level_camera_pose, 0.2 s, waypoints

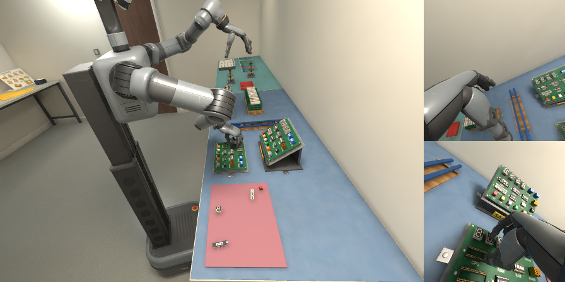R 50 611 860, 3 100 0, 96 -3 -29, 19, tips 17 22 123, 26 70 124, 6 44 75, -13 41 66. L 106 186 1019, 0 100 0, -98 0 -22, 96, tips 17 13 122, 29 -106 123, 6 -107 125, -18 -107 121. Base. Camera 1509, -7 56 83, 99 12 0
R513653465503600500596497471019t500500500i500500500m500500500r500500500 L526546505500600500402500478096t500500500i500500500m500500500r500500500 B500500500

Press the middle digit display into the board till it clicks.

R512654465501600500596499473021i500505502m500500499 L527547505500600500402500478096
